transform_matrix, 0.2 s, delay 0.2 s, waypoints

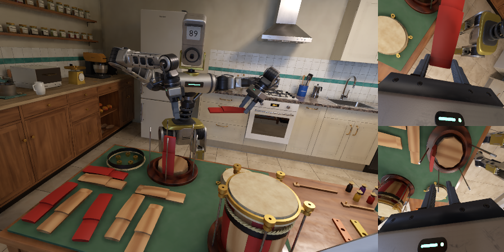R 476 -208 313, 5 19 -98, -100 9 -3, 26. L 381 187 307, -22 -41 -88, -97 14 18, 51. Base. Camera 1233 -433 572, -87 33 -36, 32 94 8
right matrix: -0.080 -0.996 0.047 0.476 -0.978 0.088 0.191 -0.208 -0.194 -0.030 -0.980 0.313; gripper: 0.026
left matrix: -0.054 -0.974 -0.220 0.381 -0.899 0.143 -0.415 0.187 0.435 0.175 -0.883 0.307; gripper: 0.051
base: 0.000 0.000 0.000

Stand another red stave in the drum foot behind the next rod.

right matrix: 0.107 -0.992 0.065 0.460 -0.960 -0.086 0.267 -0.192 -0.260 -0.091 -0.961 0.333; gripper: 0.029
left matrix: -0.047 -0.958 -0.282 0.389 -0.823 0.197 -0.532 0.163 0.566 0.207 -0.798 0.297; gripper: 0.041
